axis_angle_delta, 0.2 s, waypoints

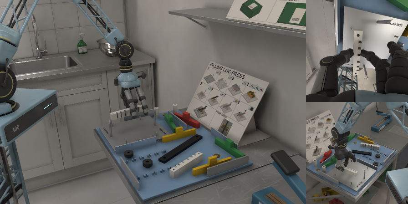R 434 416 915, 5 -5 -100, 71 -70 7, 15, tips 0 -20 175, 30 95 176, 0 18 177, -30 94 176. Camera 896 -881 1489, -24 90 -37, 97 24 -4

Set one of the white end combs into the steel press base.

position: -1.1 2.0 -1.4; rotation: 0.08 0.01 -1.00 5.3; gripper: 0.0; thumb: 0.0 2.9 -1.5; index: 0.0 0.0 0.0; middle: 0.0 -4.5 -2.7; ring: 0.0 0.0 0.0
